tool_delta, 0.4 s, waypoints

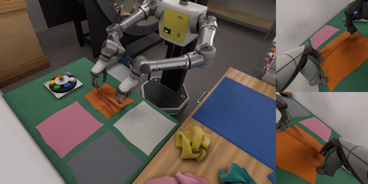R -196 720 768, 0 100 0, -66 0 -75, 44, tips 14 21 134, 25 81 135, 7 81 135, -11 43 71. L -41 722 652, 1 100 1, 72 -2 70, 54, tips 13 -15 133, 26 -86 135, 7 -84 135, -11 -43 71. Base. Camera 1593, 4 71 70, 100 -6 0

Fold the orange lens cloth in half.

R503461501504500500503t499498500i500502500m500502500r500500499 L501535500497500499486t500488499i499507500m500506499r500500498 B500500500
